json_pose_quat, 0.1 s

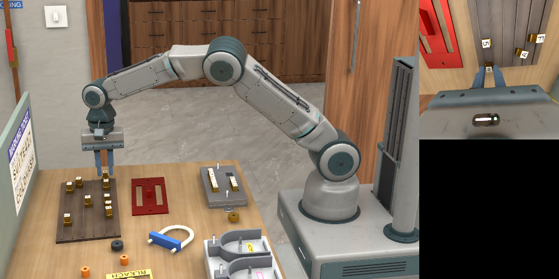R 654 -158 37, 0 -1 -100, 100 4 0, 19. Base. Camera 578 1313 737, -13 -91 -39, -99 14 0
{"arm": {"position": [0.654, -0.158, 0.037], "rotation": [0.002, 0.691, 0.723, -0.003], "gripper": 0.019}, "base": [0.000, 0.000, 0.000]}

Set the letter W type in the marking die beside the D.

{"arm": {"position": [0.654, -0.157, 0.037], "gripper": 0.000}}
